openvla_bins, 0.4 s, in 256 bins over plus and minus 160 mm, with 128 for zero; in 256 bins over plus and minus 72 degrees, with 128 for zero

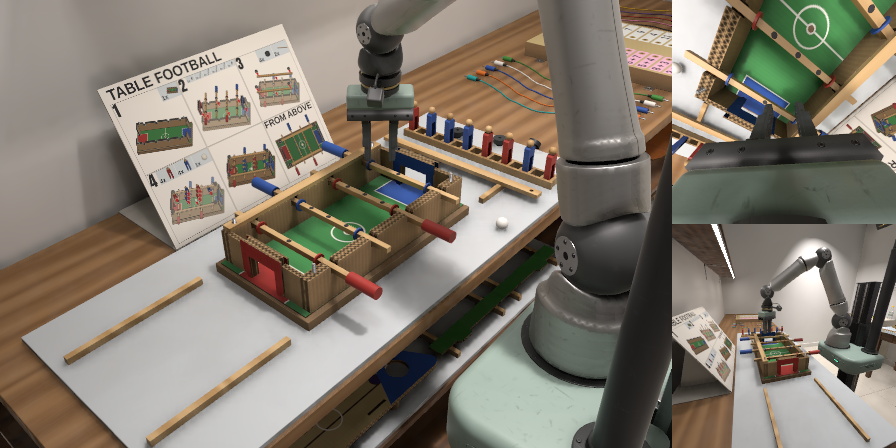R 77 -125 1210, 3 82 57, -100 0 6, 31. Base. Camera 715, -4 -82 -57

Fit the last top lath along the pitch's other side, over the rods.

204 108 157 126 94 105 72 128 128 128
